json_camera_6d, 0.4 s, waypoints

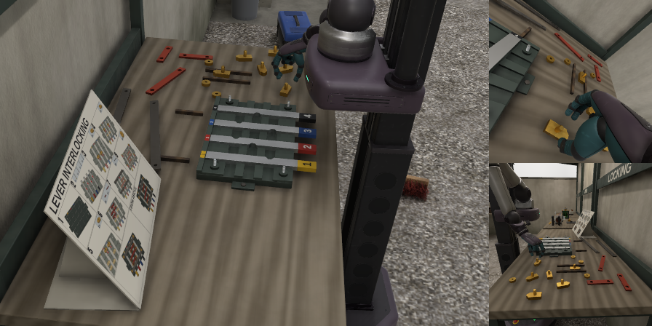R 139 -280 1860, -5 79 61, -93 -25 26, 40, tips 15 19 124, 24 74 125, 6 74 125, -10 40 66, -22 39 60. Base. Camera 951, 5 -80 -60
{"arm": {"position": [0.139, -0.280, 1.860], "rotation": [-0.356, 0.552, -0.754, -0.933, -0.253, 0.255], "gripper": 0.040, "thumb": [0.015, 0.019, 0.124], "index": [0.024, 0.074, 0.125], "middle": [0.006, 0.074, 0.125], "ring": [-0.010, 0.040, 0.066], "little": [-0.022, 0.039, 0.060]}, "base": [0.000, 0.000, 0.000]}

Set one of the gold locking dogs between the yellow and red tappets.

{"arm": {"position": [0.139, -0.275, 1.863], "rotation": [-0.356, 0.551, -0.755, -0.933, -0.253, 0.256], "gripper": 0.039, "thumb": [0.015, 0.021, 0.124], "index": [0.024, 0.074, 0.126], "middle": [0.006, 0.074, 0.125], "ring": [-0.010, 0.040, 0.066], "little": [-0.021, 0.039, 0.060]}, "base": [0.000, 0.000, 0.000]}
